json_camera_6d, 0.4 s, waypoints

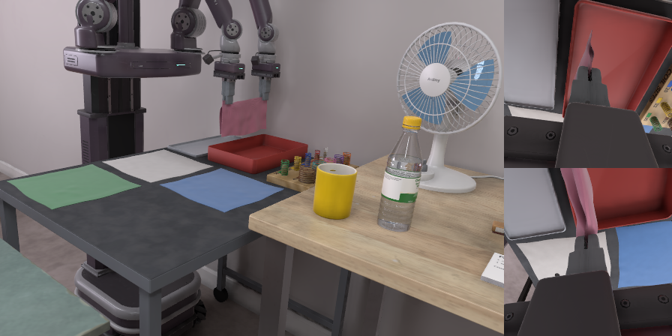R -81 -224 1425, -7 95 29, 78 23 -57, 2. L 44 -261 1576, -6 95 30, 78 23 -58, 2. Base. Camera 421, 7 -95 -30
{"right": {"position": [-0.081, -0.224, 1.425], "rotation": [0.616, -0.187, 0.765, 0.785, 0.234, -0.574], "gripper": 0.002}, "left": {"position": [0.044, -0.261, 1.576], "rotation": [0.623, -0.195, 0.757, 0.780, 0.231, -0.582], "gripper": 0.002}, "base": [0.000, 0.000, 0.000]}

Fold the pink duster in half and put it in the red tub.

{"right": {"position": [-0.081, -0.224, 1.424], "rotation": [0.616, -0.188, 0.765, 0.784, 0.235, -0.574], "gripper": 0.001}, "left": {"position": [0.044, -0.261, 1.576], "rotation": [0.623, -0.197, 0.757, 0.780, 0.231, -0.581], "gripper": 0.000}, "base": [0.000, 0.000, 0.000]}
